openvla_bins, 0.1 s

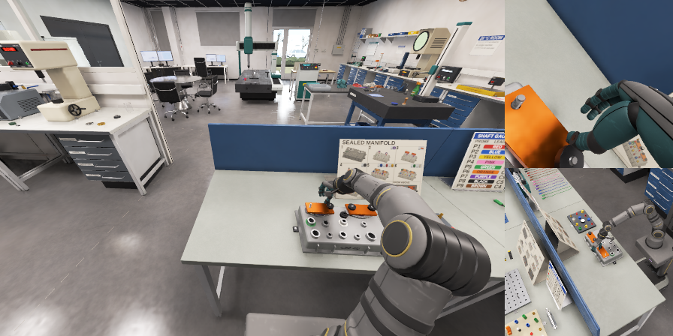R 313 130 731, 0 81 58, -9 -58 81, 31, tips 17 19 104, 20 62 106, 6 62 105. Base. Camera 638, 0 -81 -59

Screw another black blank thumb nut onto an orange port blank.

131 130 125 128 128 128 97 127 128 128 128 128 128 128 128 128 128 128 128
